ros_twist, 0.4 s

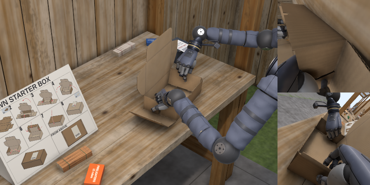R 572 -15 57, -1 16 -99, -7 98 16, 7, tips 15 32 124, 16 59 123, 6 49 76, -10 40 61, -21 40 56. L 588 230 24, 74 23 -64, -14 97 18, 0, tips 18 -36 107, 19 -50 107, 6 -46 63, -10 -43 56, -22 -42 51. Base. Camera -267 1485 1180, 49 -65 -58, -80 -60 1

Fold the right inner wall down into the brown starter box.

right_twist: {linear: {x: 0.001, y: -0.001, z: -0.036}, angular: {x: -0.08, y: -0.01, z: 0.00}}
right_gripper: {position: 0.000}
right_thumb: {thumb_x: 0.000, thumb_y: 0.000, thumb_z: 0.000}
right_index: {index_x: 0.000, index_y: 0.000, index_z: 0.000}
right_middle: {middle_x: -0.001, middle_y: 0.006, middle_z: -0.005}
right_ring: {ring_x: 0.000, ring_y: 0.002, ring_z: -0.007}
right_little: {little_x: -0.002, little_y: 0.001, little_z: -0.006}
left_twist: {linear: {x: 0.000, y: 0.000, z: 0.000}, angular: {x: 0.00, y: 0.00, z: 0.00}}
left_gripper: {position: 0.000}
left_thumb: {thumb_x: 0.000, thumb_y: 0.000, thumb_z: 0.000}
left_index: {index_x: 0.000, index_y: 0.000, index_z: 0.000}
left_middle: {middle_x: 0.000, middle_y: 0.000, middle_z: 0.000}
left_ring: {ring_x: 0.000, ring_y: 0.000, ring_z: 0.000}
left_little: {little_x: 0.000, little_y: 0.000, little_z: 0.000}
cmd_vel: {linear: {x: 0.000, y: 0.000}, angular: {z: -0.002}}
